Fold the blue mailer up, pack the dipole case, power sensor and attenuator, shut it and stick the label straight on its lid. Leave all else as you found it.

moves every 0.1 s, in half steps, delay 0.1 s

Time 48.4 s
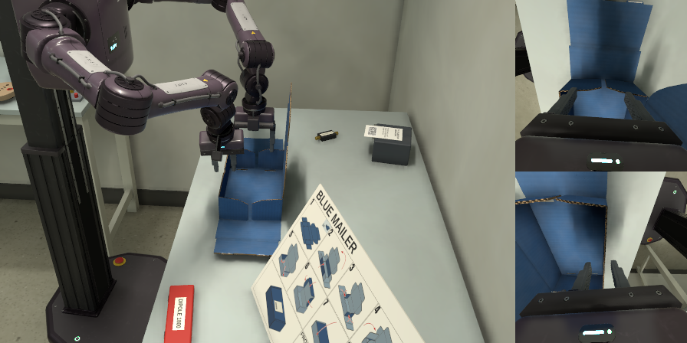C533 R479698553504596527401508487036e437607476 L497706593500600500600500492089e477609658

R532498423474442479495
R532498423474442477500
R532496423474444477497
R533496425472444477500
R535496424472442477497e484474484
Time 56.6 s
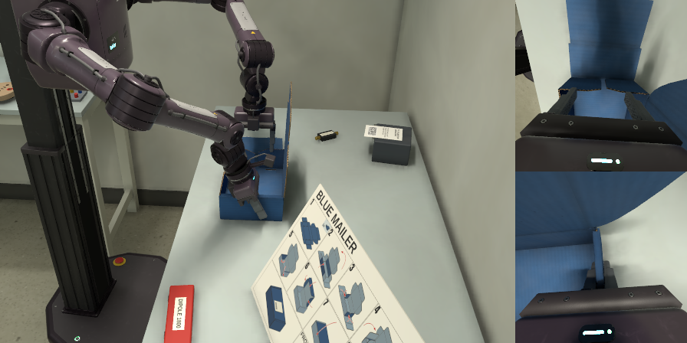C533 R503720533541591498494500400010e441613483 L497706593500600499600500492089e477609658

R501532489498500494508
hold
hold
hold
hold
hold
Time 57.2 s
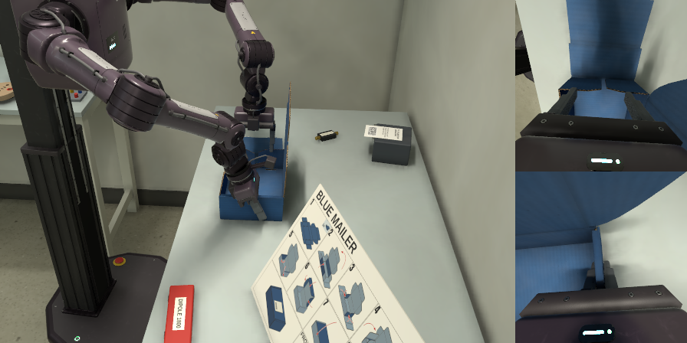C533 R503721533539592498494500400010e442613483 L497706593500600499600500492089e477609658

hold
R503518491500500492490 L495486510502498499500
R504510492 L493462519502500499490e498472521
R505508494 L504468534505520494500e498464521
L510492553509544489479e495474525
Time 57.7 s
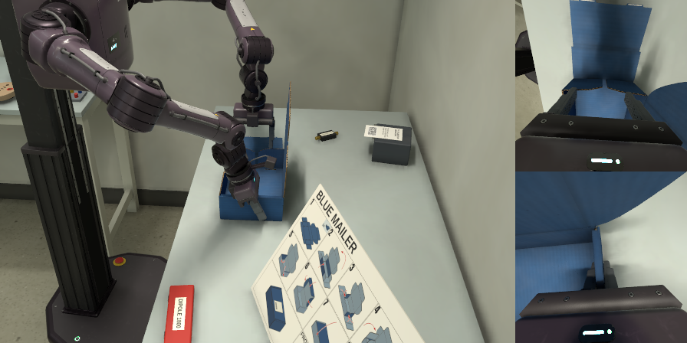C533 R503721533539592498493500400010e441613483 L497701596501600500599499490090e476604662

R503508495500498492500 L515504560512556486500e492480530
L515506560512558486473e491482530
L516506558513556488500
L516506558513556488489
L516506558512556486500
